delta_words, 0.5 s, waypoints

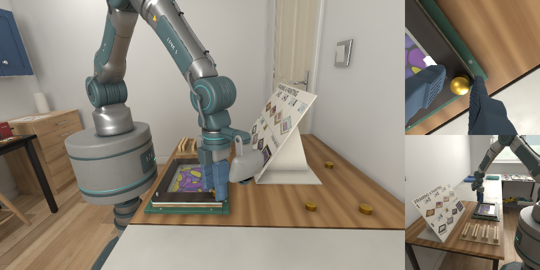R 20 302 416, 0 100 0, 52 -1 -85, 38. Base. Camera 352, -3 32 95, 100 8 0

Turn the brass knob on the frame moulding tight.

R right 9 up 1 away 18 ccw 69 tipleft 1 B500500500
